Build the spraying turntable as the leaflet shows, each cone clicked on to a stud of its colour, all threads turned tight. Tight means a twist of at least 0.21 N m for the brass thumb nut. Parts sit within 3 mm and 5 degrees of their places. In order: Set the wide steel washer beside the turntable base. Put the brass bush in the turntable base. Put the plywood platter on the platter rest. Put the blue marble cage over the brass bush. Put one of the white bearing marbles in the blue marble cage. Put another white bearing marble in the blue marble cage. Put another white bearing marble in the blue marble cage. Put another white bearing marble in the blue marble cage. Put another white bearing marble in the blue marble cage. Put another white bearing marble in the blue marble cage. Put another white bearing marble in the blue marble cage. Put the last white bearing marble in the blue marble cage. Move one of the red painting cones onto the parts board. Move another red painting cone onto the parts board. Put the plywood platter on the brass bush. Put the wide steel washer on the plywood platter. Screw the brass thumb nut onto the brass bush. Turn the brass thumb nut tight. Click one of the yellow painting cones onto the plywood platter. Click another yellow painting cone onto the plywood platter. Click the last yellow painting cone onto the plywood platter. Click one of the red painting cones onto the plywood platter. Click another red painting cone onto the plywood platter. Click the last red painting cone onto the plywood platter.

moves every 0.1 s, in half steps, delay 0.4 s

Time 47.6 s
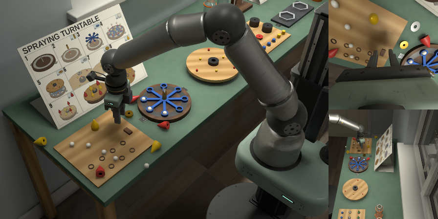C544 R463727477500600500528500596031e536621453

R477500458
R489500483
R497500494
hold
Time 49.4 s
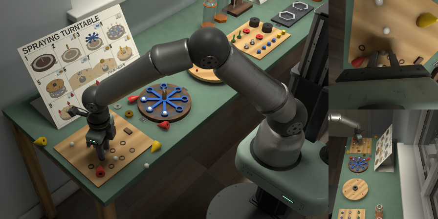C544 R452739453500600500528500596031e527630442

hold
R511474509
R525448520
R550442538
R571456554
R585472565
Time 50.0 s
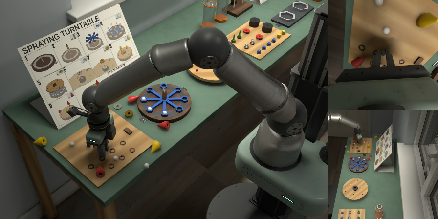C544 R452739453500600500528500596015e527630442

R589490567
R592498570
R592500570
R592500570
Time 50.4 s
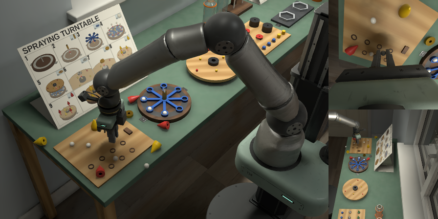C544 R463729461500600500528500596015e537620446

R592500570
R591500568
R591502568
R585506565
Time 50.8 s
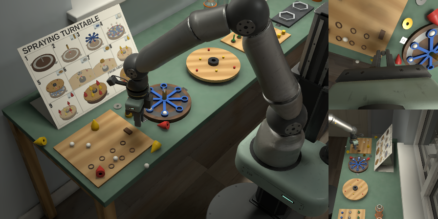C544 R483727476499600500528500596015e550612453

R574512557
R549522536
R522530517
R506530506
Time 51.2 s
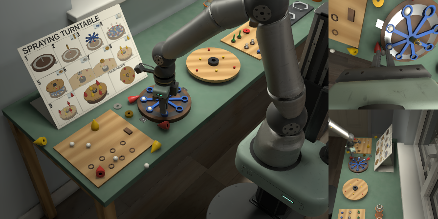C544 R504727492499600500528501596015e562608458

R501524501
R500512500
R500504500500500500508
hold
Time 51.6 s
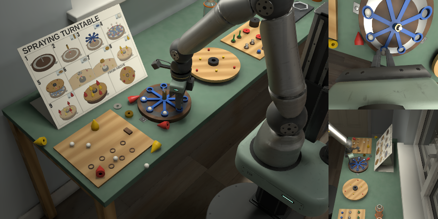C544 R515732500500600500528500596015e563607461

hold
hold
hold
hold
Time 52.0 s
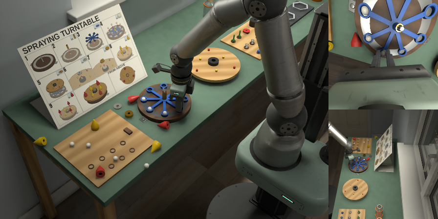C544 R515735501500600500528500596023e561608462

R495476489500500500508
R485458473
R470464443
R455482416
R450492404
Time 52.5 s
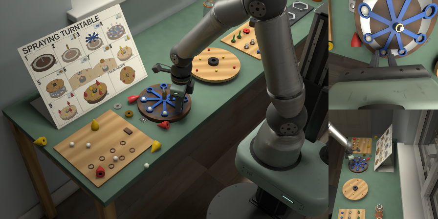C544 R515735500500600500528500596023e562608461

R450498404
R448500403
R450500401500500500500
R450502404
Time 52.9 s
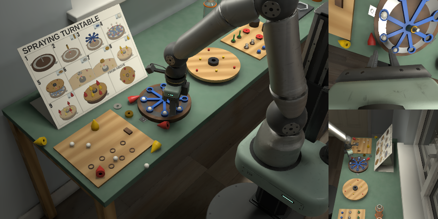C544 R509728489500600500528500596031e566607458

R451500406
R452502410
R456504417
R469506439
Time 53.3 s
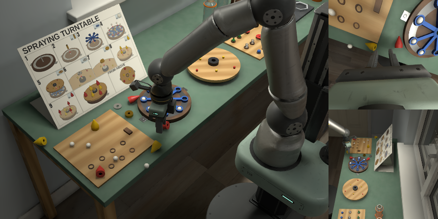C544 R497728467500600500528500596031e562608451

R481508463
R490506484
R497502494
hold
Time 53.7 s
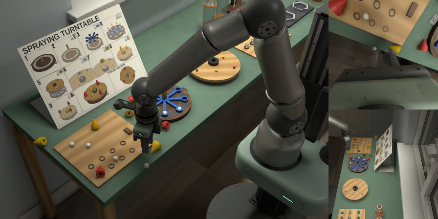C544 R487728447500600500528499596031e555611444

hold
hold
R509518497
R516536493
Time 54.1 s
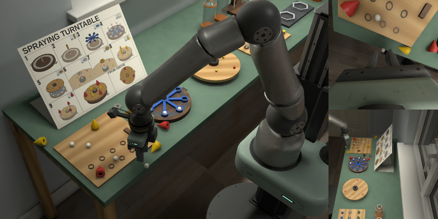C544 R485729442500600500528500596031e553612442

R514544492
R509544495
R504534499
R501522501
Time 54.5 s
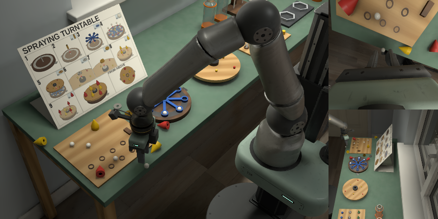C544 R486733441500600500528500596031e552613441

R500510500
hold
R500500500
R500500500500500500482
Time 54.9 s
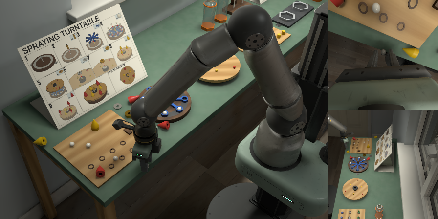C544 R487741440500600500528500596031e548615440

hold
hold
hold
hold
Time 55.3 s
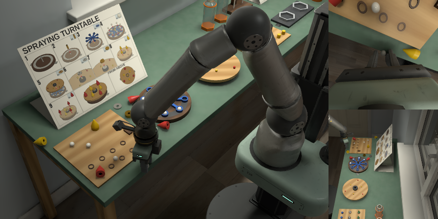C544 R487741440500600500528500596031e548615440

hold
R504472513
R512446530
R526438556
R537446579
R545466599
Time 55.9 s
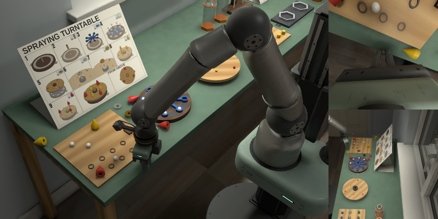C544 R488739441500600500528500596015e549614441

R549486606
R547496607
R547500607
R549502609
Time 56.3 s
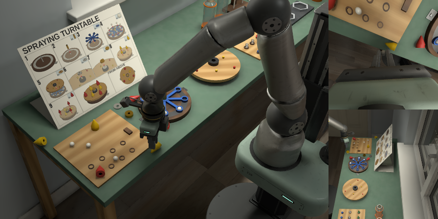C544 R494728455500600500528500596015e559609447

R549500609
R550500607
R549502606
R545506601
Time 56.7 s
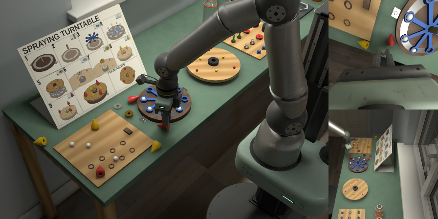C544 R506727482500600500528500596015e566606456

R539512590
R527522560
R514530529
R503530509
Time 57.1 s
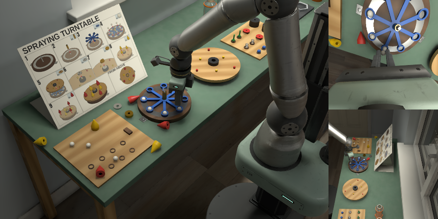C544 R515728503500600500528500596015e567606460

R500524503
R500514500
R501504499500500500508
hold
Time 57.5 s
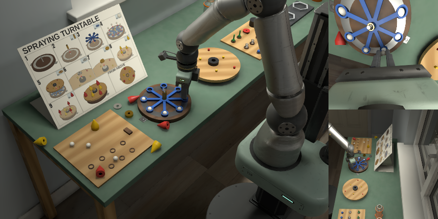C544 R520733514500600500528500596015e560609466

hold
hold
hold
hold
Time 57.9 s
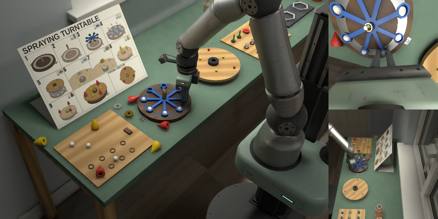C544 R520735514500600500528500596023e559610467

R488474487500500500508
R471452470
R449460444
R427482424
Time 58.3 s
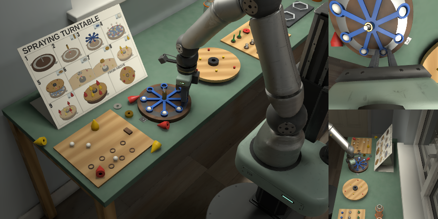C544 R520735514500600500528500596023e559610466

R418494412
R417498411
R417500411
R418502409
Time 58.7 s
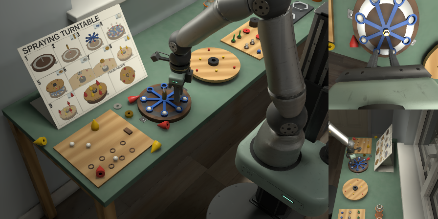C544 R512728505500600500528500596031e563608462

R418500409
R418500412
R418500412
R418500412
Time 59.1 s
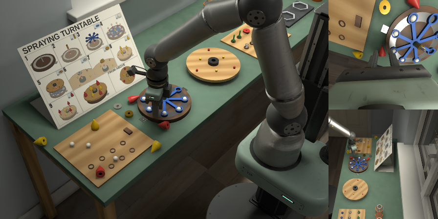C544 R491727482500600500528500596031e554611454

R420500413
R425502419
R445502439
R465500461
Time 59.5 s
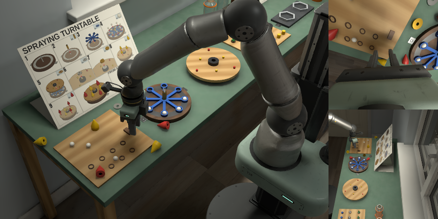C544 R475727465500600500528500596031e547614448

R483498480
R494500494
hold
hold
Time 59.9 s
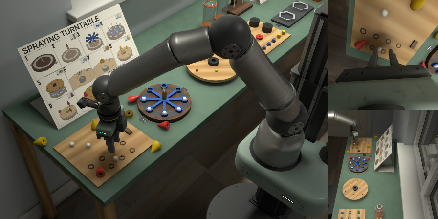C544 R461728449501600500528500596031e538621441

hold
R510528496
R519554493
R514556495
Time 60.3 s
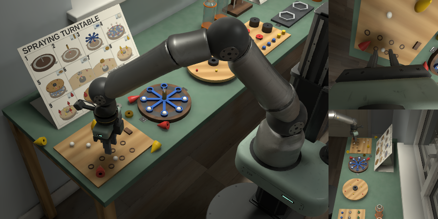C544 R460727447500600500528500596031e537622440

R506542500
R501524501
hold
hold
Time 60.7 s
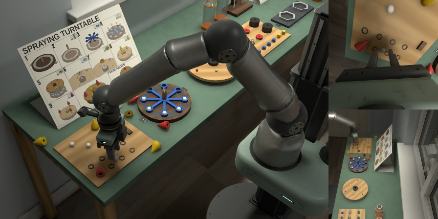C544 R462735447500600500528500596031e535623439

R500498497500500500481
hold
R500500500
hold
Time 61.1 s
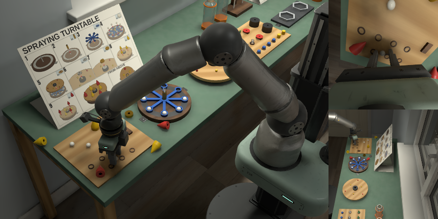C544 R462739447500600500528500596031e533625439

hold
hold
R504472513
R509444533
R521444566
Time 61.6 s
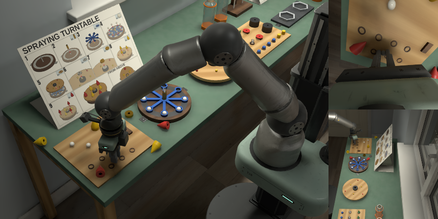C544 R463739447500600500528500596015e533625438

R532458594
R536476610
R537492614
R536500615
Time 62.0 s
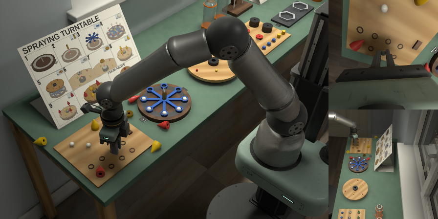C544 R465730454500600500528500596015e538620442

R537500617
R537500614
R537500614
R537500614
